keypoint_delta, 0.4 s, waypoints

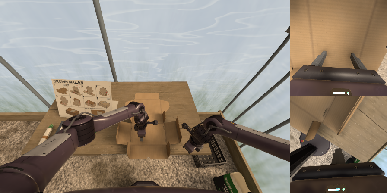R 253 731 227, -4 100 3, 78 1 62, 0. L -23 796 342, -1 100 0, 1 0 -100, 80. Base. Head 0 49. Camera 1624, 0 76 65, 100 0 0

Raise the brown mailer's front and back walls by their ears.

R440518446492499509503499510 L500511500501499500501499500 B500500500
